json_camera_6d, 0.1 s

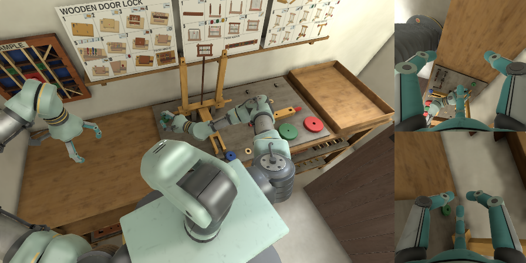R -174 -71 1039, -81 -31 51, 39 -92 6, 28, tips 0 -22 147, 19 11 146, -19 11 147. L -405 47 699, -2 56 83, -96 -25 15, 100, tips 0 58 147, 50 -29 147, -50 -29 147. Base. Camera 1780, 2 -56 -83
{"right": {"position": [-0.174, -0.071, 1.039], "rotation": [-0.446, -0.248, -0.860, 0.388, -0.919, 0.064], "gripper": 0.028, "thumb": [0.000, -0.022, 0.147], "index": [0.019, 0.011, 0.146], "middle": [-0.019, 0.011, 0.147]}, "left": {"position": [-0.405, 0.047, 0.699], "rotation": [-0.292, 0.787, -0.544, -0.956, -0.250, 0.152], "gripper": 0.100, "thumb": [0.000, 0.058, 0.147], "index": [0.050, -0.029, 0.147], "middle": [-0.050, -0.029, 0.147]}, "base": [0.000, 0.000, 0.000]}

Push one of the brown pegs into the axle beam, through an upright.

{"right": {"position": [-0.159, -0.069, 1.042], "rotation": [-0.485, -0.085, -0.871, 0.195, -0.981, -0.012], "gripper": 0.028, "thumb": [0.000, -0.022, 0.147], "index": [0.019, 0.011, 0.147], "middle": [-0.019, 0.011, 0.147]}, "left": {"position": [-0.405, 0.047, 0.700], "rotation": [-0.292, 0.787, -0.544, -0.956, -0.250, 0.152], "gripper": 0.100, "thumb": [0.000, 0.059, 0.147], "index": [0.050, -0.029, 0.147], "middle": [-0.051, -0.029, 0.147]}, "base": [0.000, 0.000, 0.000]}
